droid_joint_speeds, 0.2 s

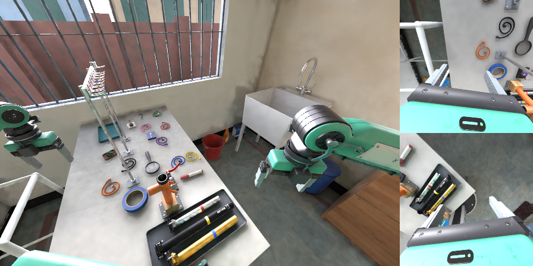R joints 88 52 -70 137 -77 104 -94, 377 -195 302, 0 0 -100, 0 -100 0, 110. L joints 89 98 -82 108 93 -97 35, 399 607 259, -1 -1 -100, 43 -90 1, 92. Torso joints 623. Base. Camera 139 12 666, 78 9 -62, 12 -99 0

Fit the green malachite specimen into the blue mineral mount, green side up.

[0.00, 0.00, 0.00, 0.01, 0.00, 0.00, 0.00, 0.00, -0.15, -0.36, -0.06, -0.43, -0.13, 0.20, -0.75, 0.24, 0.000, 0.000, 0.000, 0.00]
